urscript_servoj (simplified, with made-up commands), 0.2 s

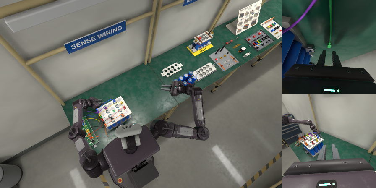R joints 111 130 -96 108 -64 51 -138, 347 -464 372, 67 66 -34, 70 -71 0, 18. L joints 60 11 -71 34 -56 16 18, 615 -4 43, 7 -69 -72, 99 11 0, 21. Torso joints 751. Base. Camera -55 68 1560, 33 -27 -91, -51 -86 7
right: servoj([1.9448, 2.2654, -1.6766, 1.8841, -1.1141, 0.8971, -2.4020])
right: rq_move(213)
left: servoj([1.0448, 0.1859, -1.2471, 0.5875, -0.9768, 0.2850, 0.3204])
left: rq_move(207)
set_torso([0.751])
set_base([0.000, 0.000, 0.0000])

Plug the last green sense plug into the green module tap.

left: servoj([1.0449, 0.1347, -1.2861, 0.4790, -0.9531, 0.3404, 0.2841])
set_base([0.000, 0.000, 0.0001])
